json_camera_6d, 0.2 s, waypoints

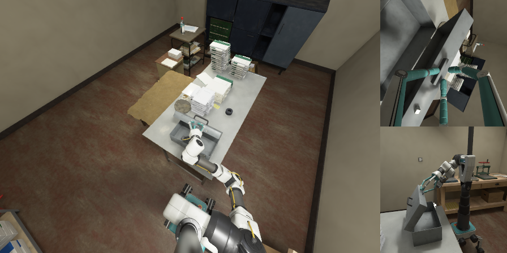R 40 -17 965, 4 -44 90, 29 -85 -43, 24, tips 0 -18 199, 17 9 200, -17 9 200. Camera 1141, 0 -52 -85
{"arm": {"position": [0.040, -0.017, 0.965], "rotation": [-0.955, -0.280, -0.094, 0.292, -0.854, -0.431], "gripper": 0.024, "thumb": [0.000, -0.018, 0.199], "index": [0.017, 0.009, 0.200], "middle": [-0.017, 0.009, 0.200]}}

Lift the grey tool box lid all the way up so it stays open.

{"arm": {"position": [0.064, -0.062, 0.969], "rotation": [-0.929, -0.338, -0.153, 0.368, -0.890, -0.268], "gripper": 0.024, "thumb": [0.000, -0.016, 0.199], "index": [0.017, 0.009, 0.200], "middle": [-0.017, 0.009, 0.200]}}
